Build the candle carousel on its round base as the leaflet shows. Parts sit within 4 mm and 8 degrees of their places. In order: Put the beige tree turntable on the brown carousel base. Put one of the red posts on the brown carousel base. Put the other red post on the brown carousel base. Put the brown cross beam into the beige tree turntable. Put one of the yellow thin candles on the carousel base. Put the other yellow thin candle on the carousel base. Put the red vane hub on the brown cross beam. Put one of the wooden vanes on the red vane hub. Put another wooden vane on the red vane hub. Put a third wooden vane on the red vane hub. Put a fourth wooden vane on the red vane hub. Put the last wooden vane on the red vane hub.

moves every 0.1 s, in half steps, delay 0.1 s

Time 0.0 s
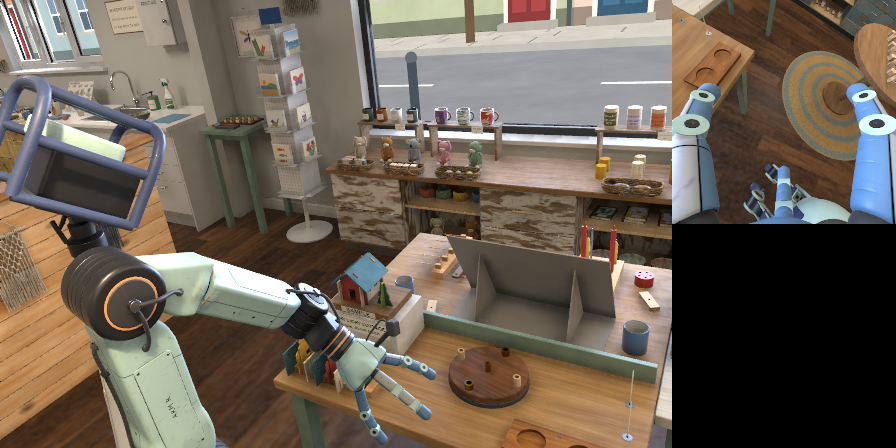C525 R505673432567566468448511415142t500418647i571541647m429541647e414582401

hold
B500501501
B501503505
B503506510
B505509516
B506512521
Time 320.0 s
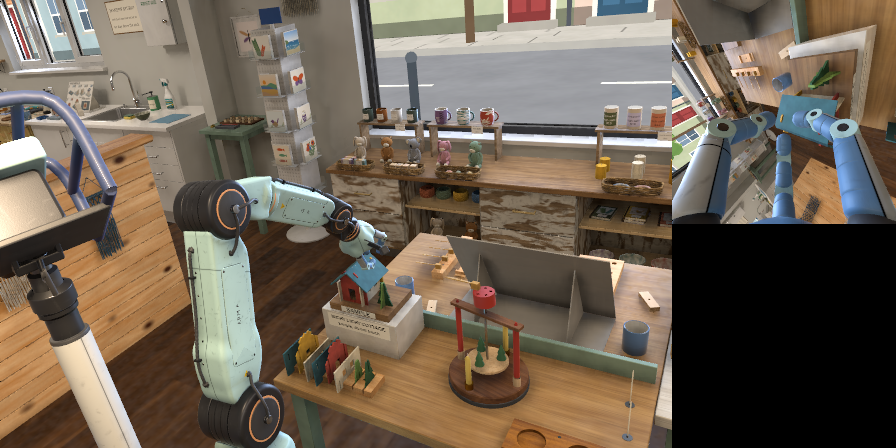C525 R497669569532576557411545489023t500480646i518510646m483510646e431585469

B517507487
B524511482
B531514476
B537516472
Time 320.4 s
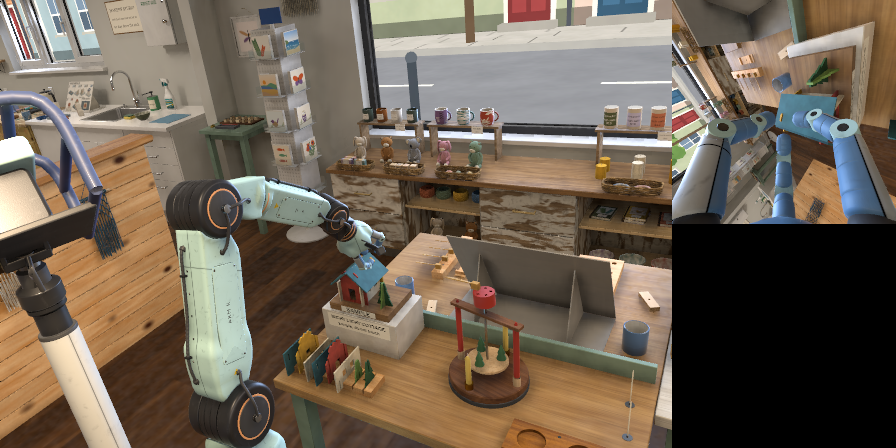C525 R496669569533576556411545492023t500480646i518510646m483510646e425585472

B542518468
B547520464
B552521460
B557523456
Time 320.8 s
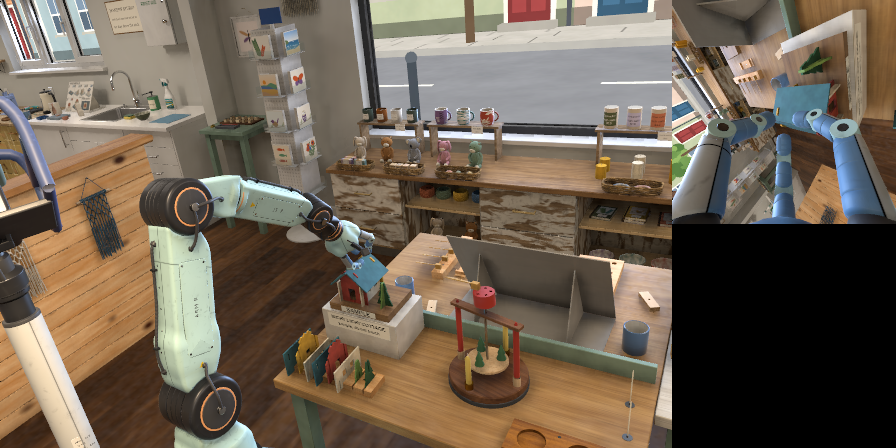C525 R489669571539576553411545501023t500480646i518510646m483510646e410585481

B560525453
B562525452
B564526451
R503502501 B565526450
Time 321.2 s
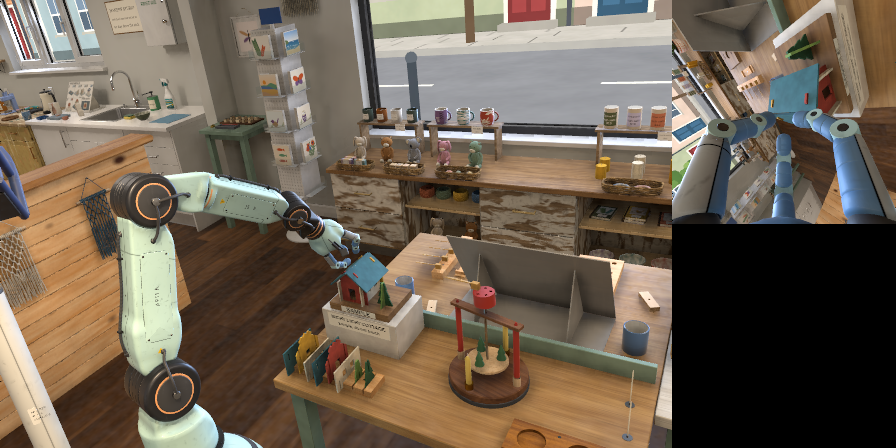C525 R480669574546576547412545514023t500480646i518510646m483510646e390585496

B566526450
B566526450
B564526451
B561525453
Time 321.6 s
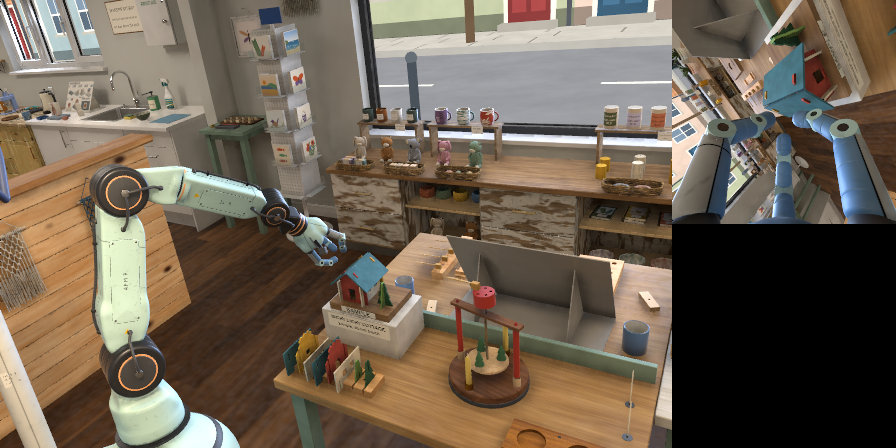C525 R472669579552576539415545527023t500480646i518510646m483510646e371585516

B559525455
B556523456
B552521460
B547520464
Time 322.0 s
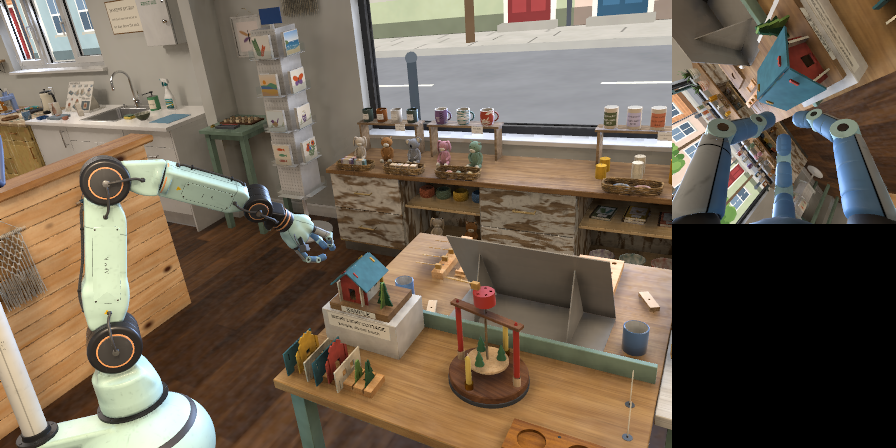C525 R465669584557576531419545538023t500480646i518510646m483510646e356585536

B541518468
B535515473
B529512478
B522510483
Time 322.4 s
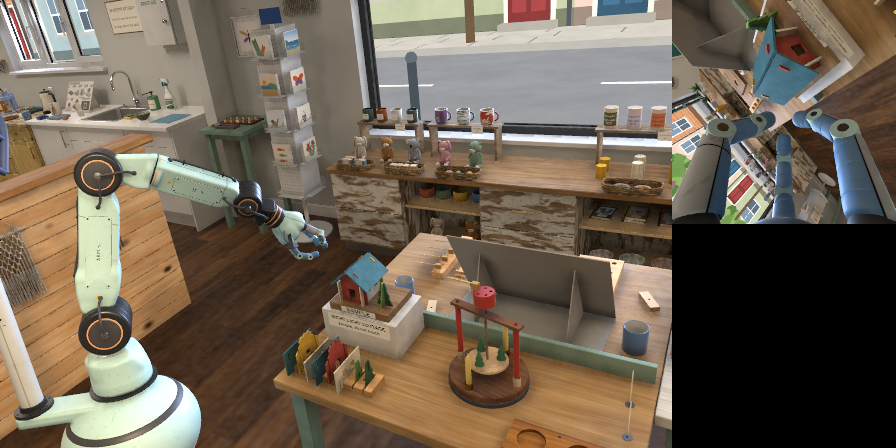C525 R460669589560576525424545546023t500480646i518510646m483510646e348585551

B515507488
B508504493
hold
hold
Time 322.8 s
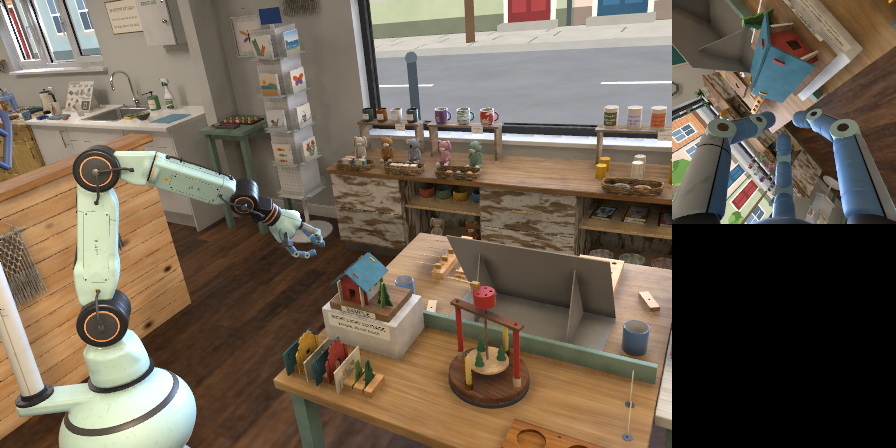C525 R459669591561576523426545549023t500480646i518510646m483510646e345585558

hold
hold
hold
B501499499
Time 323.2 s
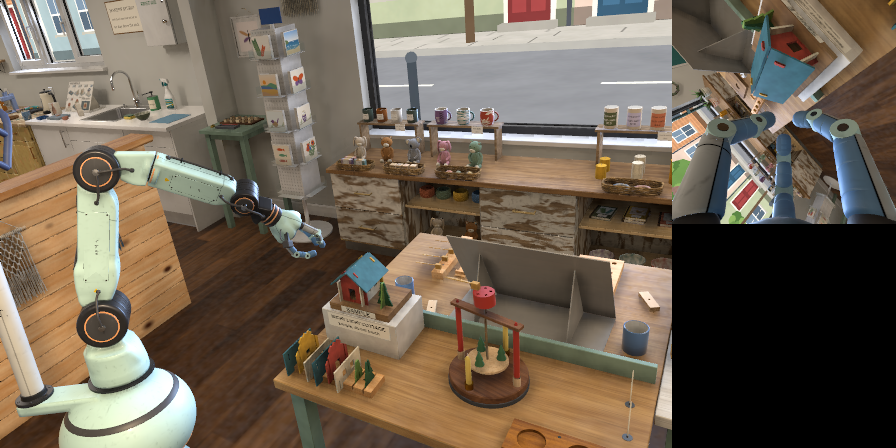C525 R459669591561576523426545549023t500480646i518510646m483510646e345585558

B506498496
B513495492
B520492488
B527489484
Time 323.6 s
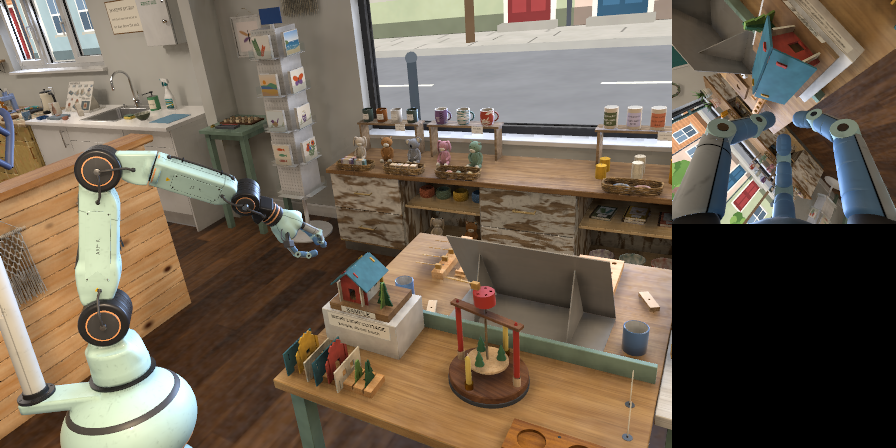C525 R460669591561576522426545550023t500480646i518510646m483510646e346585560

B534486480
B540483475
B545481472
B549479469
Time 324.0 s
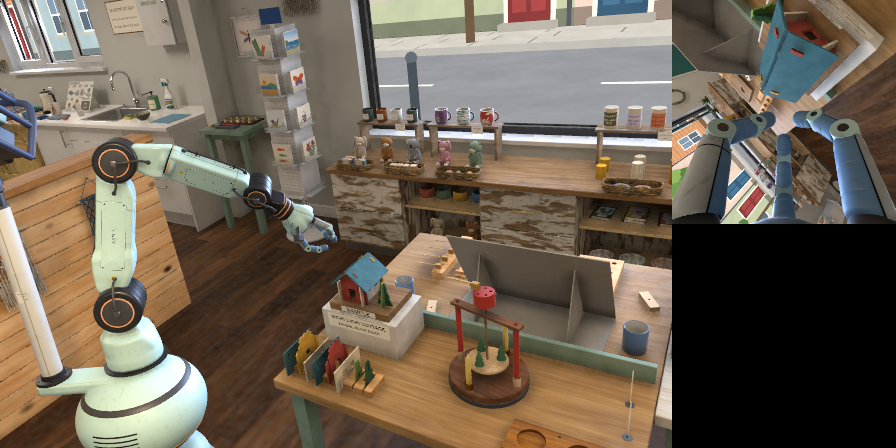C525 R469669597563576519429545555023t500480646i518510646m483510646e353585573

B554477466
B557475464
B561474462
B563473461
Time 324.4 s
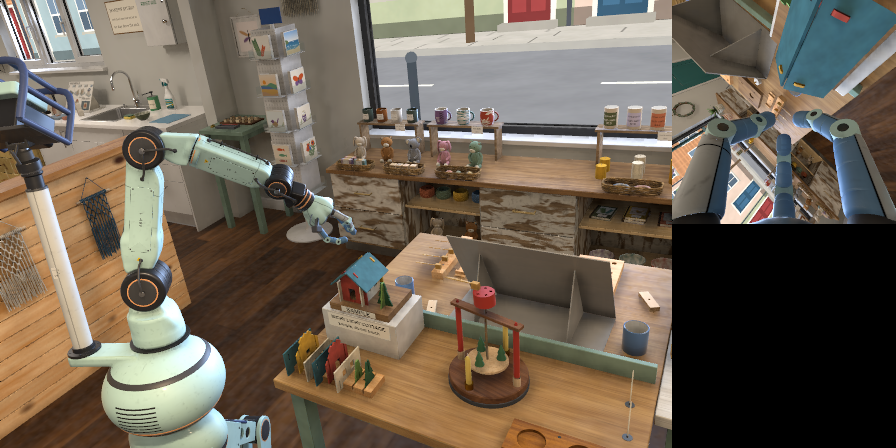C525 R484669606564576512435545561023t500480646i518510646m483510646e365585593

B565472460
B565471459
B565471459
B564472460
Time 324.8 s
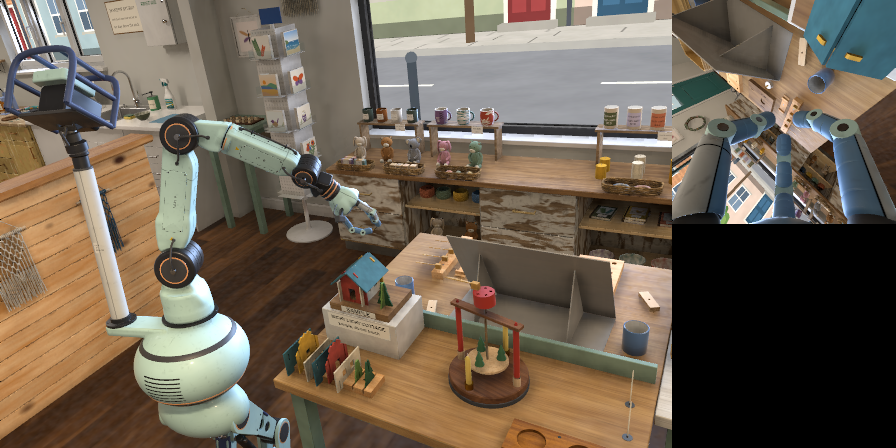C525 R503669614565576504443545569023t500480646i518510646m483510646e384585616

B563473461
B560474462
B557475464
B553477467
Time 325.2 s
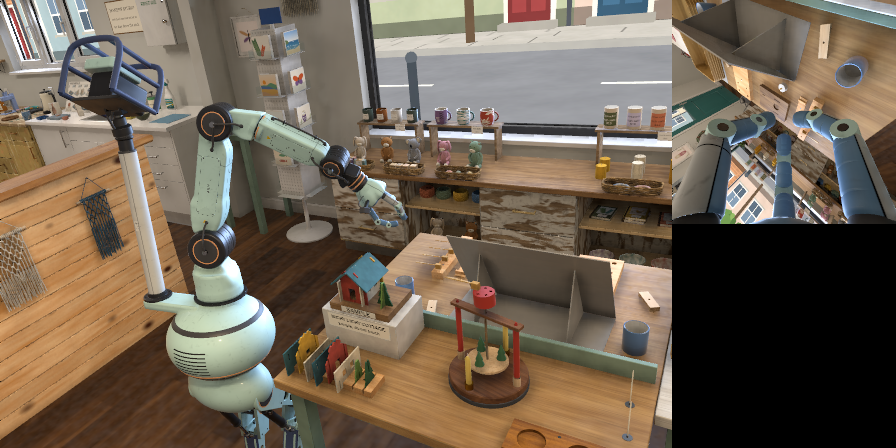C525 R522669620565576496452545575023t500480646i518510646m483510646e404585636

B549479469
B544481472
B539484476
B532487480
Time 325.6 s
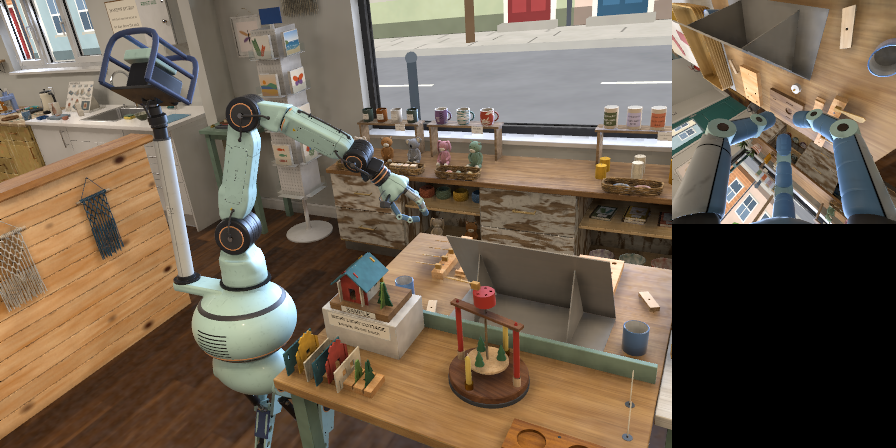C525 R536669622565576491458545579023t500480646i518510646m483510646e422585649

B526490484
B519492488
B512495493
B505498497
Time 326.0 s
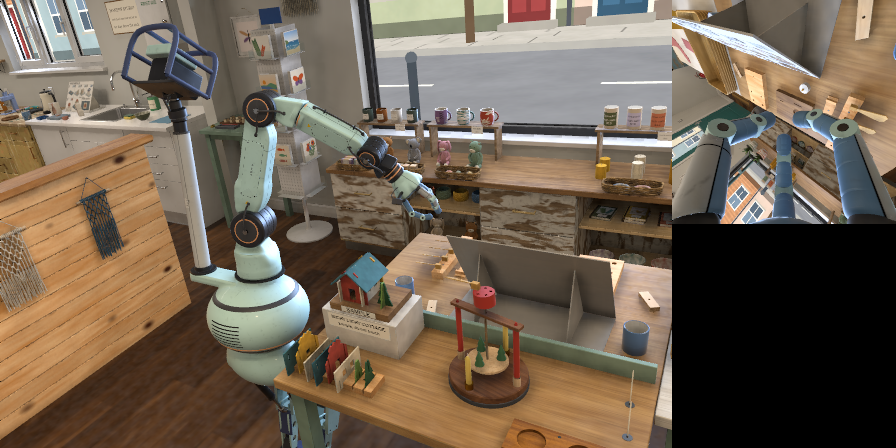C525 R547669623564576487463545581023t500480646i518510646m483510646e432585656

hold
hold
hold
hold
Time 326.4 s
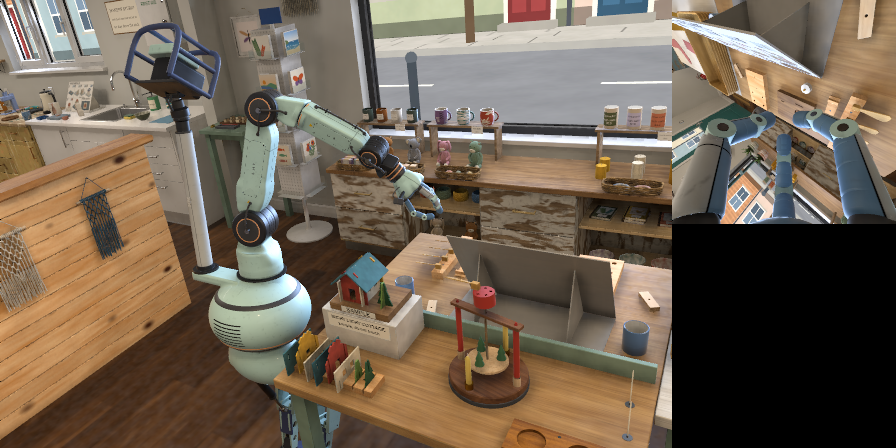C525 R547669623564576487464545582023t500480646i518510646m483510646e433585657

R506508513499500503500
R511516524500498504500
R519526542500496511500
R526534558502492514500
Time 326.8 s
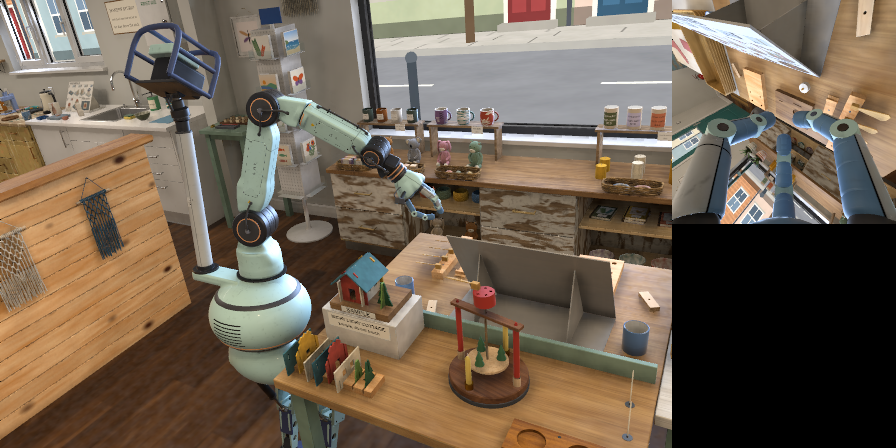C525 R548671625563576486463545581023t500480646i518510646m483510646e434586657

R533546575503488516500
R538554586504486514500
R540558590506482508500
R541560591505480502500
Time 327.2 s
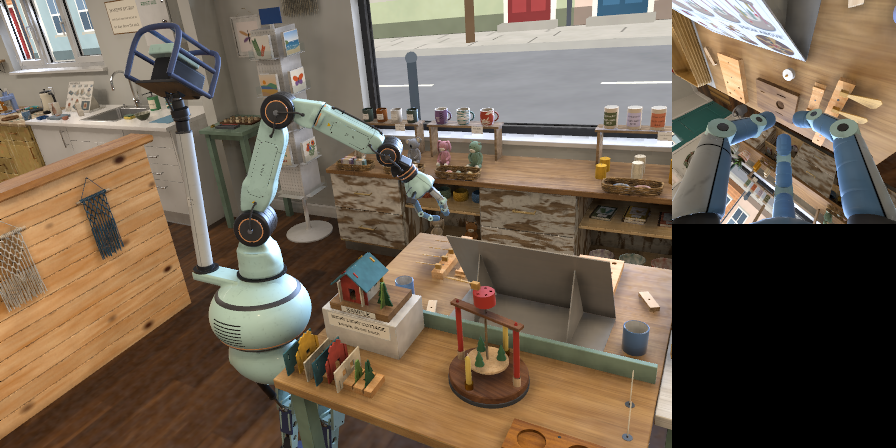C525 R555681641554584492452539579023t500480646i518510646m483510646e445590658

R538562590504480498500
R538564590503480501500
R539566588498480510500
R539568588495482518500
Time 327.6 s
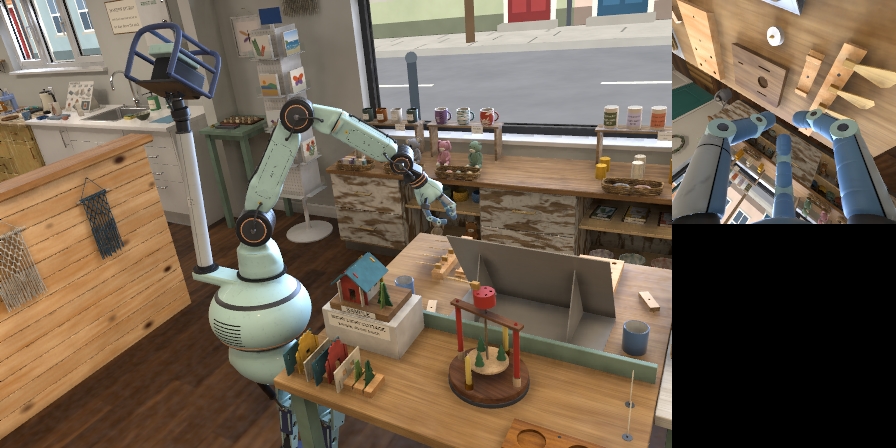C525 R563694661553585502440536572023t500480646i518510646m483510646e456596662

R537566582493484529500
R534564572491486539500
R530560559490488542500
R524558549493490538500
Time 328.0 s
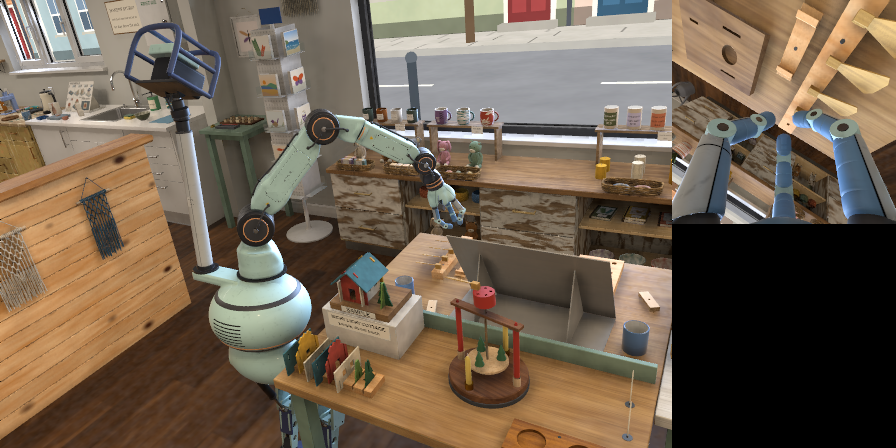C525 R571709679533594502425525561023t500480646i518510646m483510646e473611669

R518558536495492533500
R514558527497494528500
R508548514498498516500
R502534505
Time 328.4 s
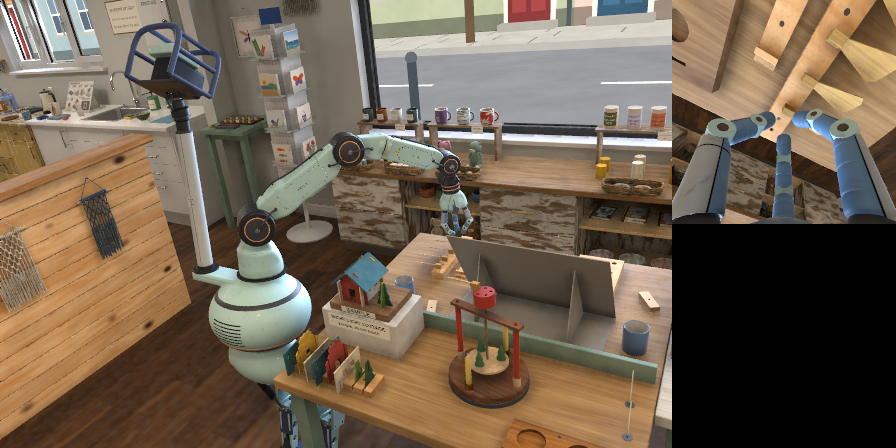C525 R574722688508600498417507556023t500480646i518510646m483510646e488633674

R500516500500498500500
hold
R500500500500500500500
hold
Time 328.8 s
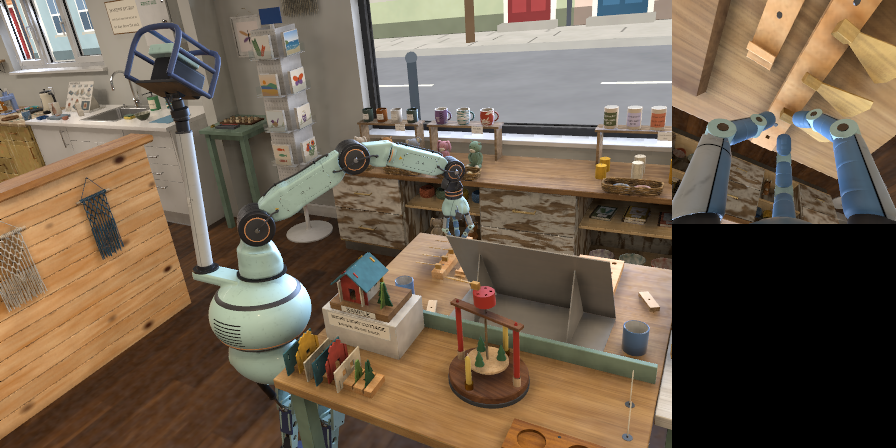C525 R574727688505600498417505555023t500480646i518510646m483510646e490638674

R500500500
R500506500
R500514500
R498522501
R498524501
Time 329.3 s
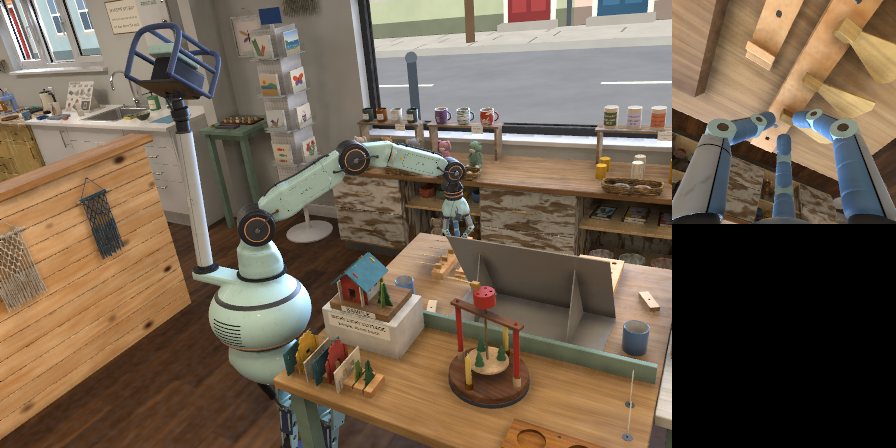C525 R574728688505600498417505555023t500480646i518510646m483510646e491639674

R498520501
R500514500
R500508500
hold
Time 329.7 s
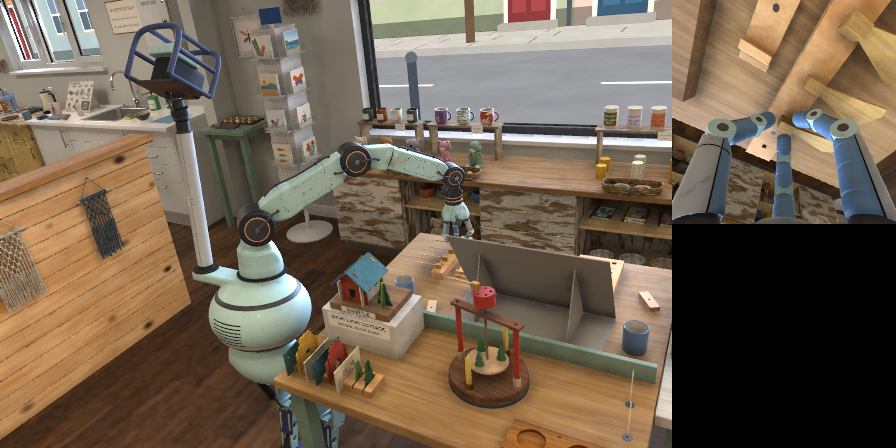C525 R574733688505600498417505555023t500480646i518510646m483510646e491640675

hold
Rt500504500i497498500m504498500
hold
Rt500504501i497498501m504498500
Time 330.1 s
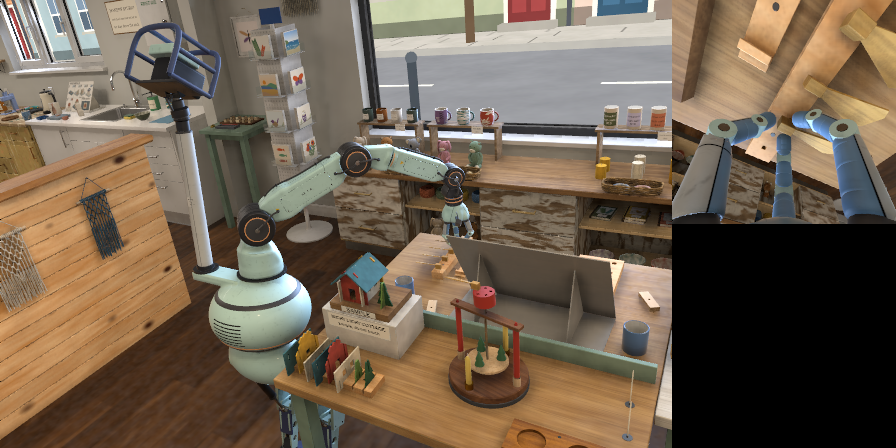C525 R574733688505600498417505555020t500482646i516509646m485509647e491640675

Rt500504501i497498501m504497500
Rt500504500i496498500m504497500
Rt500506500i495498500m505497500
Rt500503499i497499499m503499499
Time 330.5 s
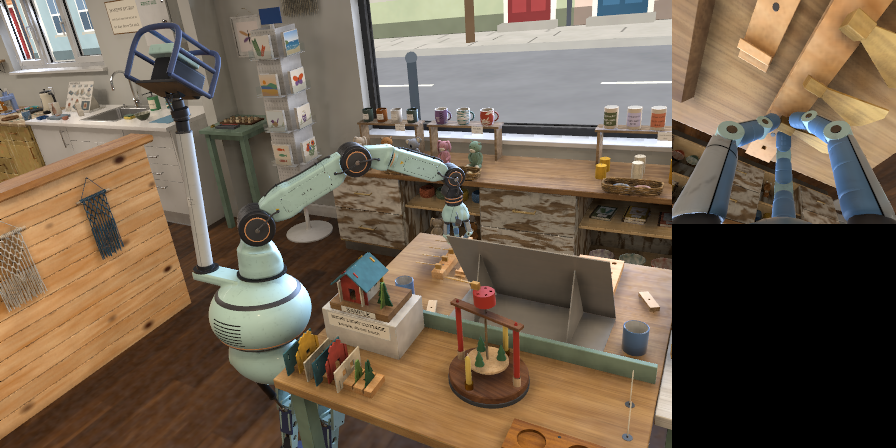C525 R574733688505600498417505555012t500487647i514507647m488506647e491640675

Rt500505497i493497496m506497496
hold
hold
Ri494497497m506498497
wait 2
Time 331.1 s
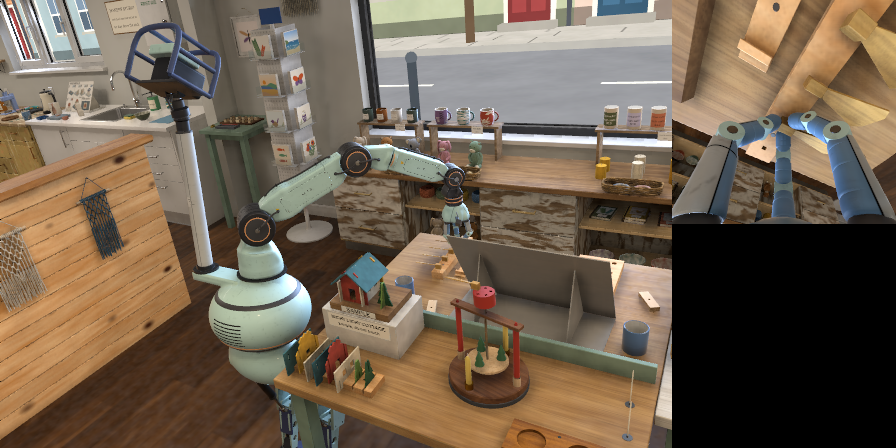C525 R574733688505600498417505555010t500488646i513507647m489505646e491640674

hold
hold
R498498501
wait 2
R502496499502500504500
R504490498504500505500
R503484497503500503500
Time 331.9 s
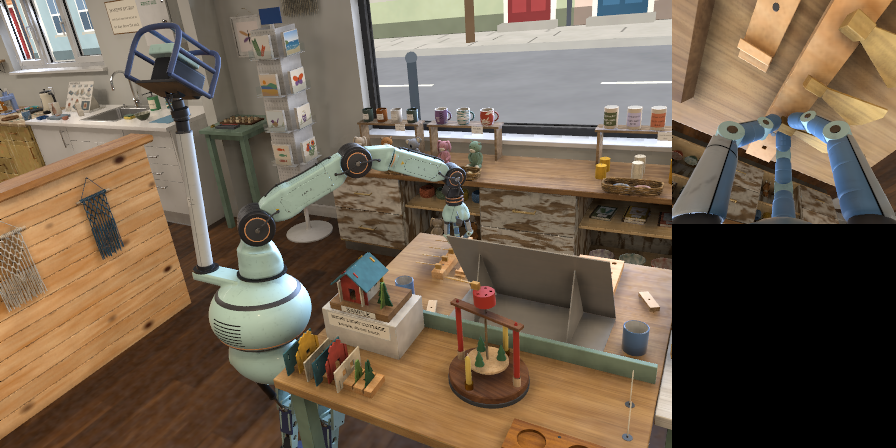C525 R574733688503600499417503555010t500488646i513506647m489506646e492641674

R501476497501500502500
R500468500t500502499m507499497
R498464496501502502500i493498497
R494458485501510502500
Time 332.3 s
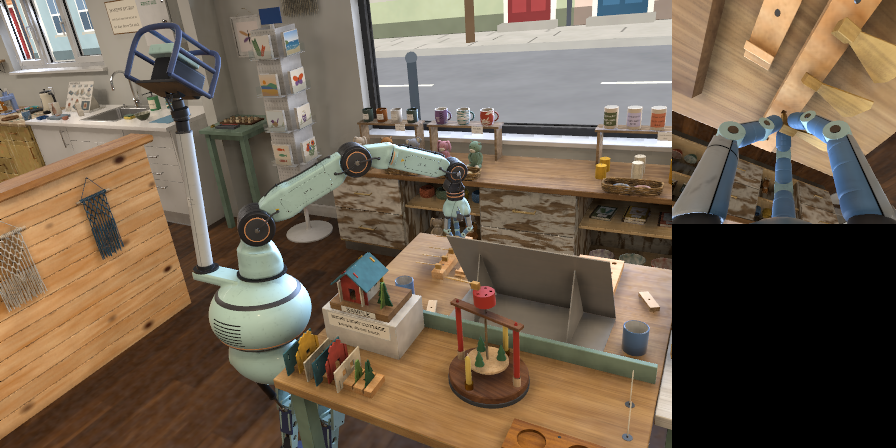C525 R574727688502600500417502555009t500489646i513506646m489506646e492640673

R485452472500520500500i493499497
R474446450500532500500
R464446433500540500500
R457448418498548501500
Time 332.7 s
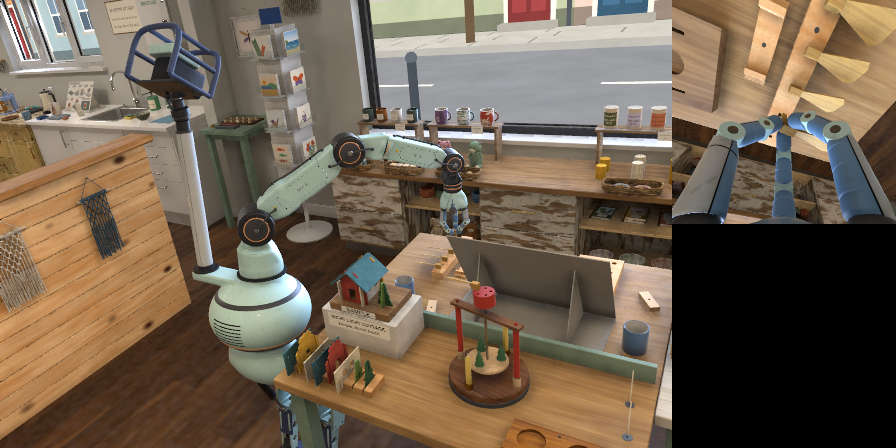C525 R570716680502600500428502570009t500489646i513506646m489506646e488631670

R453450414499554503500
R451454410499560503500t500501500
R450456406498566501500i493499497
R450458406498570501500
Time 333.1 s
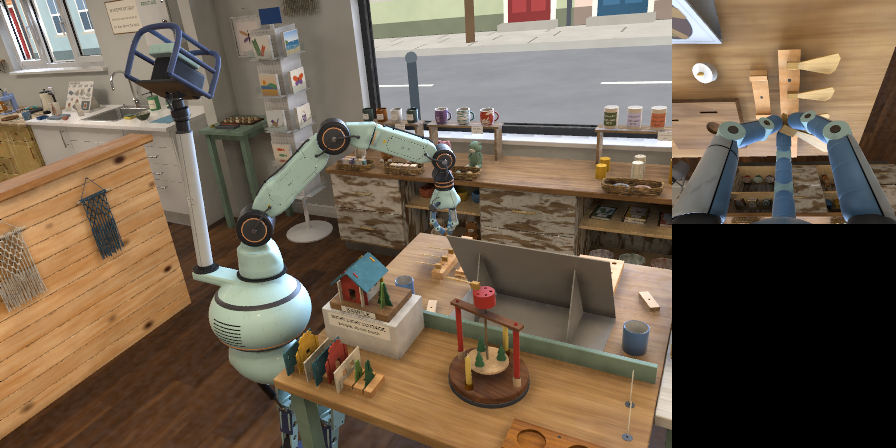C525 R560706661502600499464501593009t500489646i513506646m489506646e479616662

R450460406499572503500
R450464406499574503500
R450464406498578501500
R450464406498580501500
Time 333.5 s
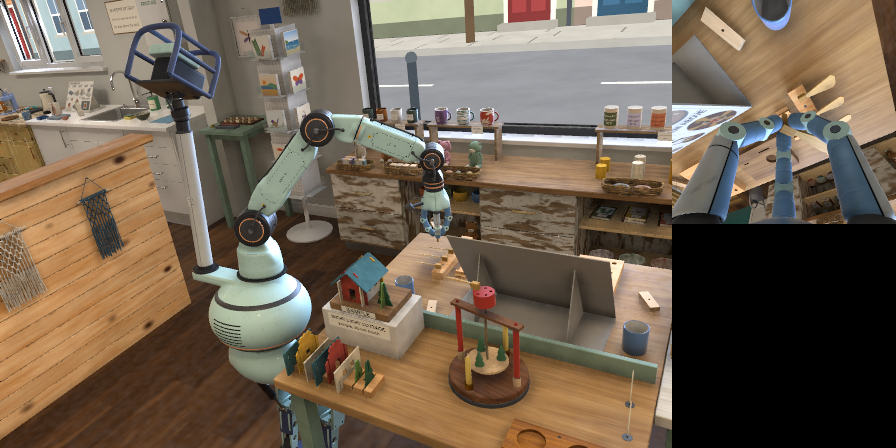C525 R549697640501600499518501598009t500489646i513507646m489506646e469605654

R449464405498584501500
R451466404497584503500
R451466404496586502500
R449468405498586501500
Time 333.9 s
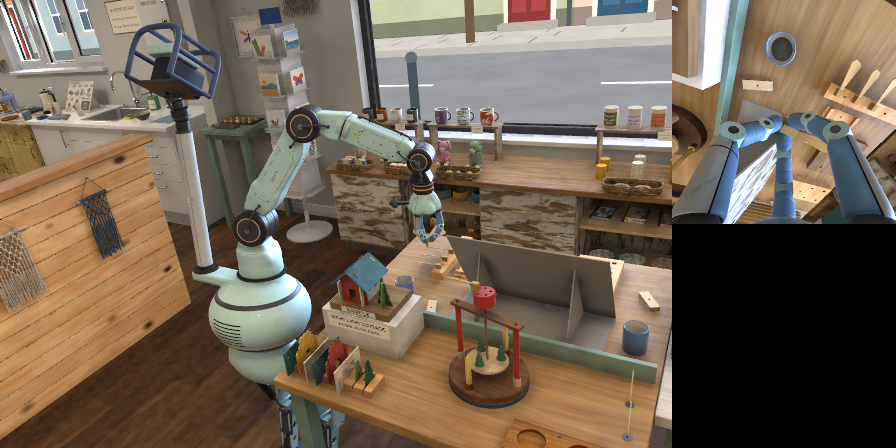C525 R538690619500600498573501569009t500489646i513507646m489506646e462599647

R447468405498586501500i493500497
R449468405496588502500t500500499
R449468405496586500500
R451468404496584500500
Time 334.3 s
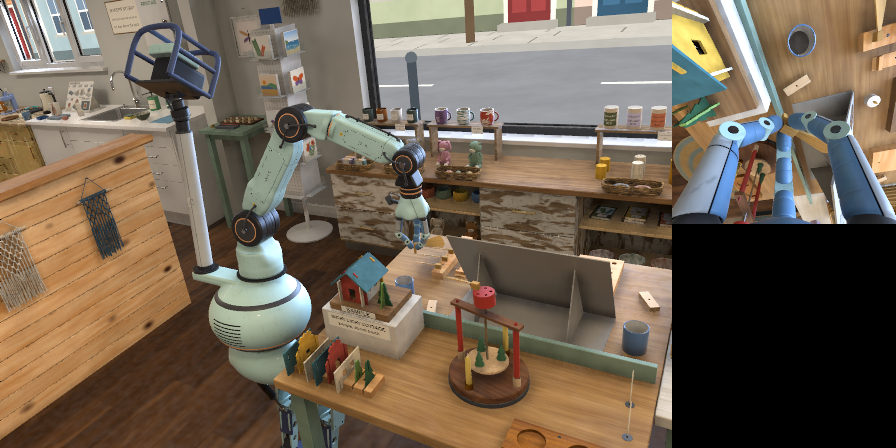C525 R527682598499600498600501509009t500489646i513507646m489506646e456596640

R449470405496582500500i493499497
R449470405496582500500t500503499i494497497m505497497
R450470406497580499500
R452470406497578499500
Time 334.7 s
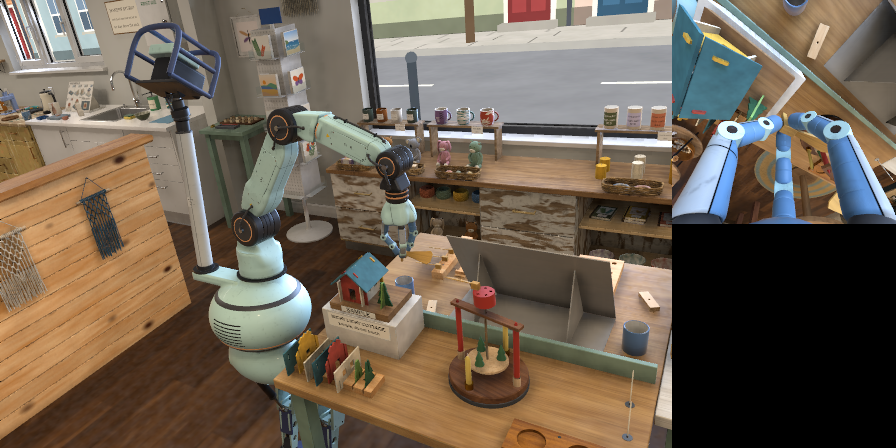C525 R516675577498600497586500449009t500489645i513506646m489505646e451595633

R449470405496576500500m506498498
R448472403496572500500m506499498
R449472405496568500500
R449470405496564500500
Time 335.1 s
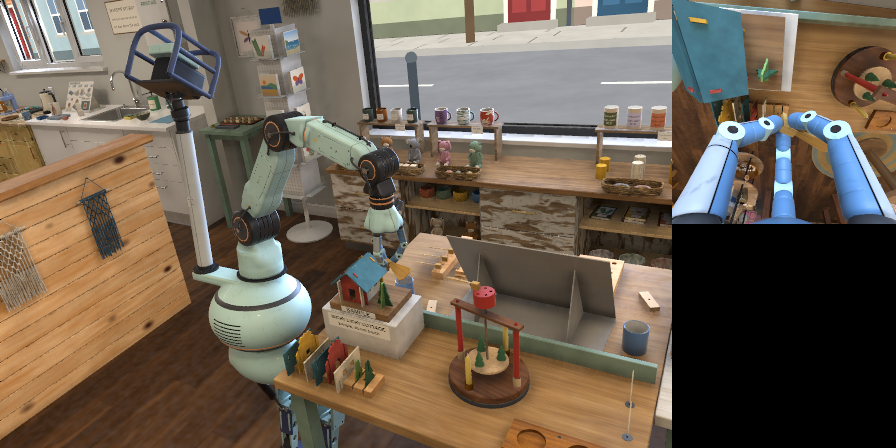C525 R504669556498600496545498411009t500489645i513506646m489506646e449596623

R449470405496560500500
R450472406497554499500
R451474410497548499500
R460478424497538499500
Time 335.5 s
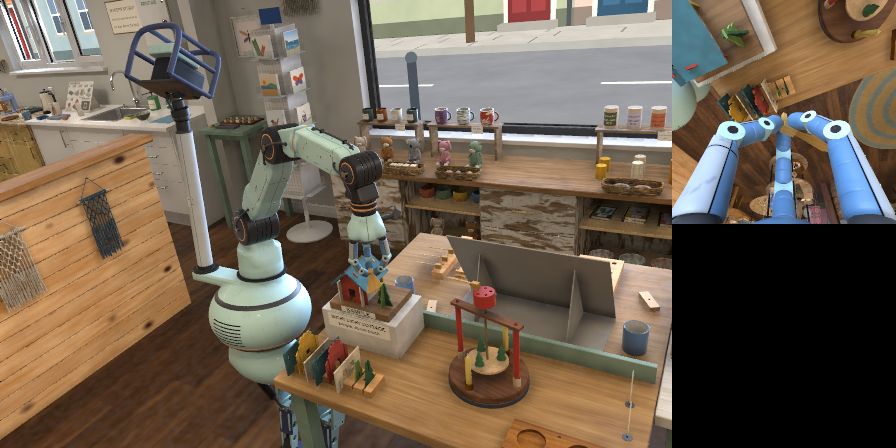C525 R493662535497600496502496400009t500489645i513506646m489506646e447601611

R466482438498528501500
R476488456498518501500
R486494473498510501500i493499497
R494496487498506501500
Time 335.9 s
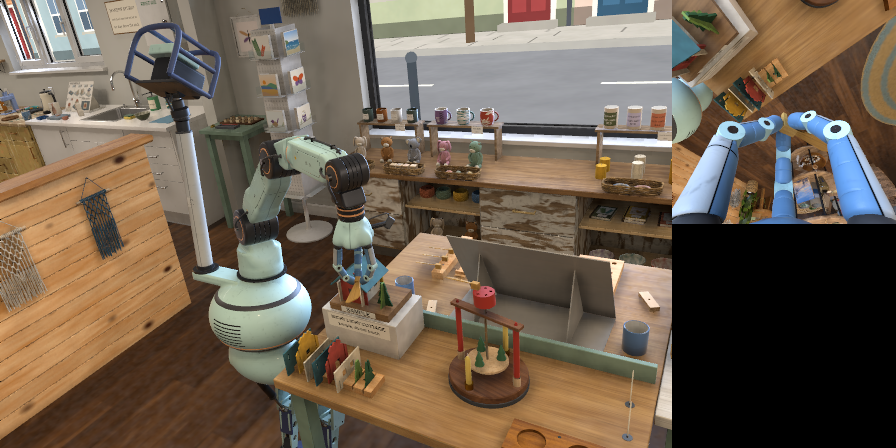C525 R487659523496600496484495401009t500489645i513506646m489506646e446608600

R498498496i493499498
hold
Rm507499497
hold
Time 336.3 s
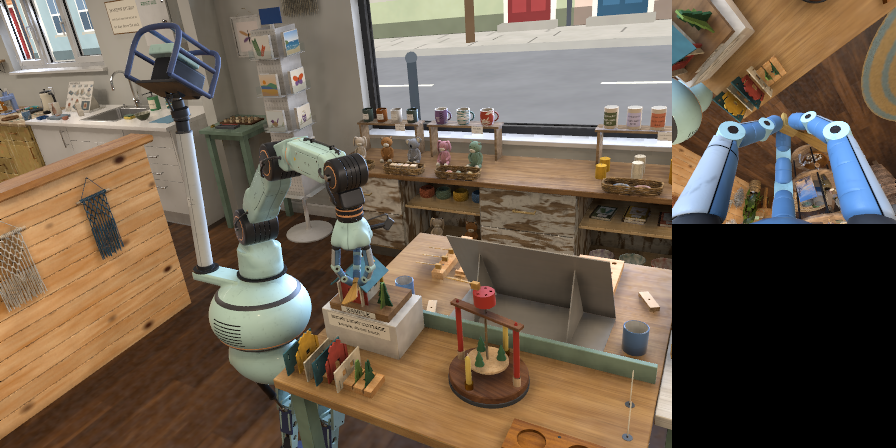C525 R486659522496600495481495402009t500490645i513507647m489506647e446608599

hold
R502500499
hold
R502500499t500501500
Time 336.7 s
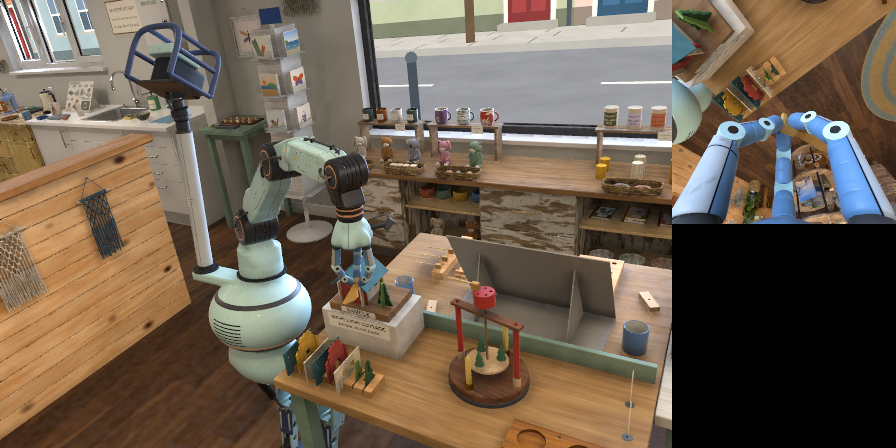C525 R486659521496600495482495402009t500490645i513507647m489506647e446609599

hold
hold
Ri493498497
B498501501
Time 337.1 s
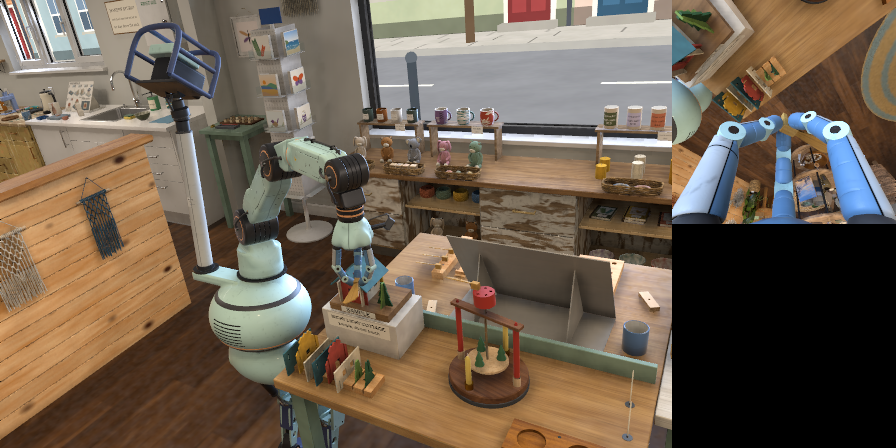C525 R486659521496600495482495402009t500490646i513507647m489506647e446609598

B493503505
B487505510
B480507515
B474510520
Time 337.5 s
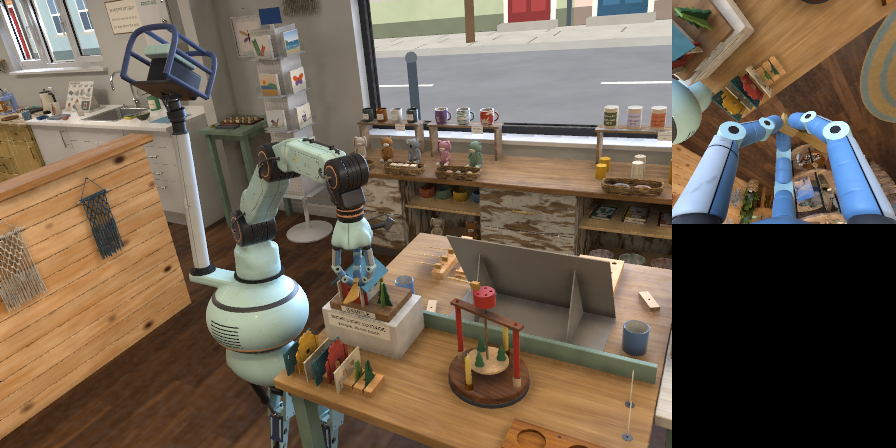C525 R486658521496600495483494402009t500490646i513507647m489506647e444609597

B468512525
B462514529
B455517534
B450518538
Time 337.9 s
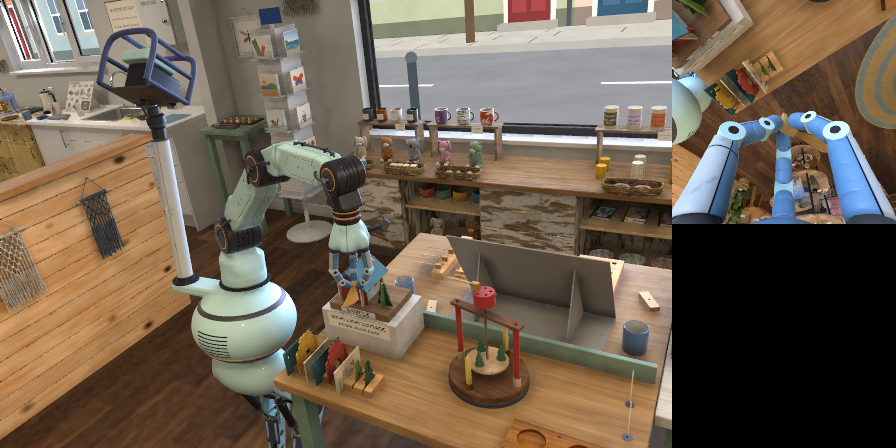C525 R484658518496600495492494401009t500490646i513507647m489506647e437609591

B446519541
B443521544
Rm506499497 B440522546
B436522549
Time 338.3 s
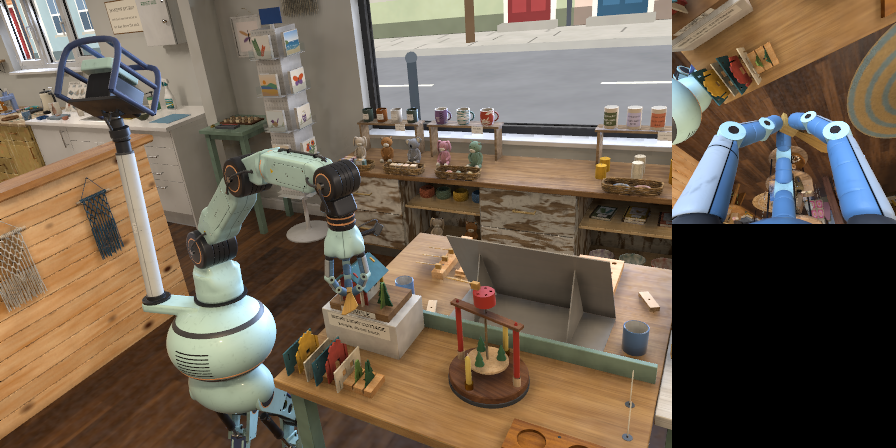C525 R482659512497600494504494400009t500490646i513507647m489506647e426609579

B435522550
Rm507499497 B433523551
B432524552
B433524551
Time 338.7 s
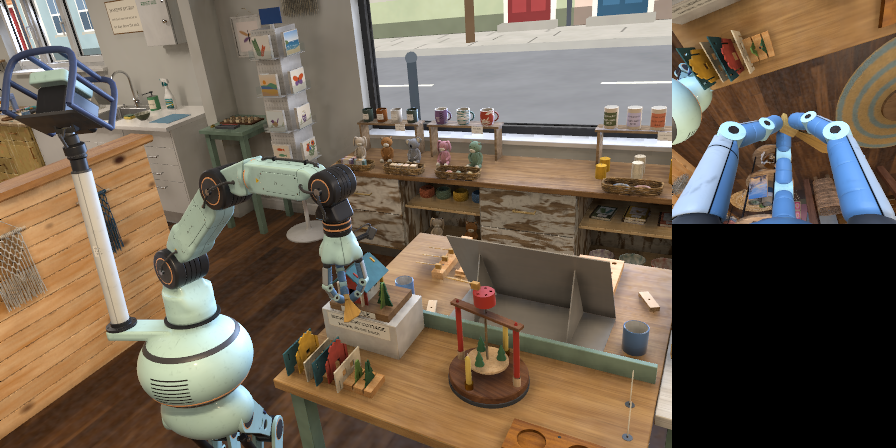C525 R480659504498600494520494402009t500490646i513507647m489506646e415609563

B433523551
B435522550
B437522548
B440522546
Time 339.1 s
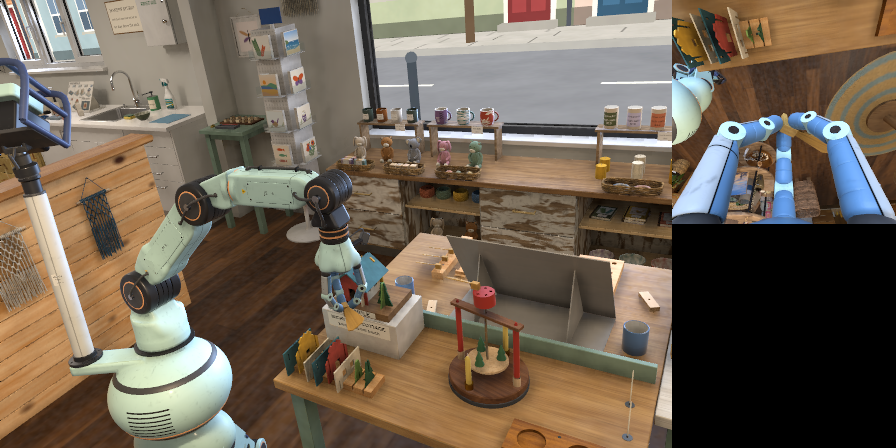C525 R479659497499600494535494406009t500490646i513507647m489506646e406609545

Rm506500498 B444520543
B448519540
R503502503 B452517537
Rm507499497 B458515532
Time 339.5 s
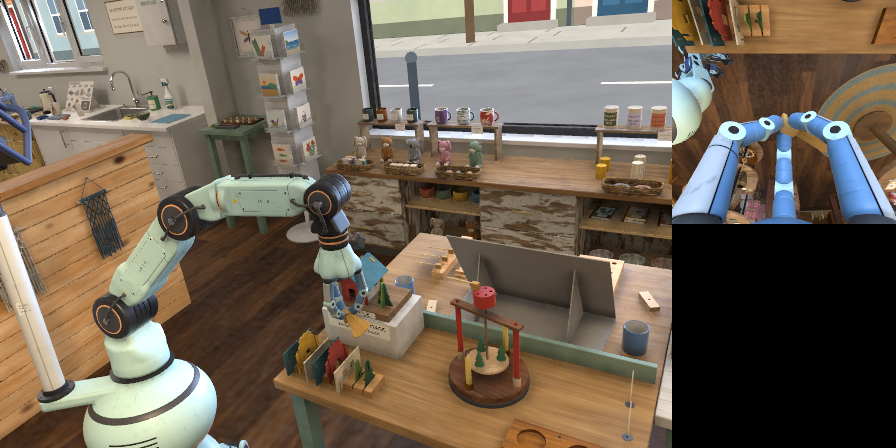C525 R479659491500600494546495412009t500490646i513507647m489507647e400609528

B463514528
B469512524
B475510519
B482507514
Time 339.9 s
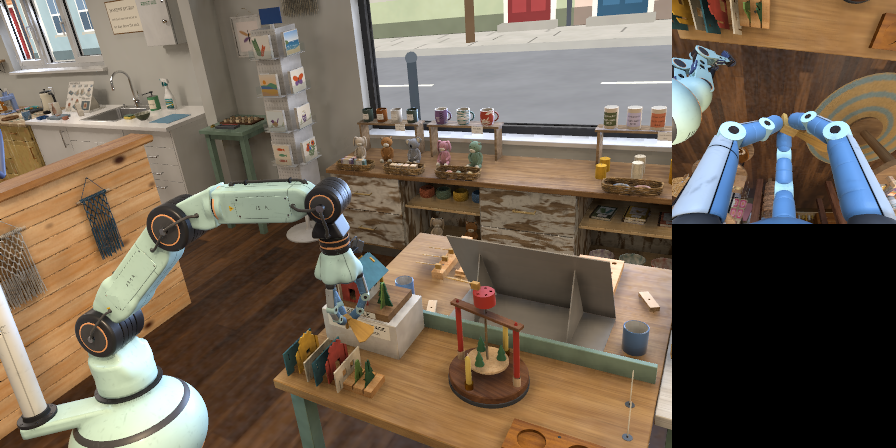C525 R480659487500600494553495415009t500490646i513507647m489507646e398609517

B489504509
B495502504
hold
hold
